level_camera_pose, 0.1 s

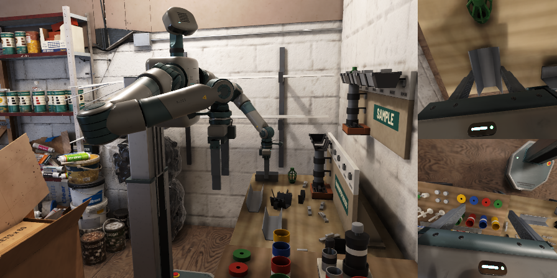R 28 298 957, 0 100 0, 22 0 98, 128. L 336 595 1954, 0 100 0, -22 0 -97, 75. Base. Camera 640, -1 18 98, 100 3 0
R507575489500600500522500598128 L584649738500600500478500403075 B500500500

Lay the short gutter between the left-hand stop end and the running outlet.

R507574489500600500522500598128 L588636736500600500469500405069
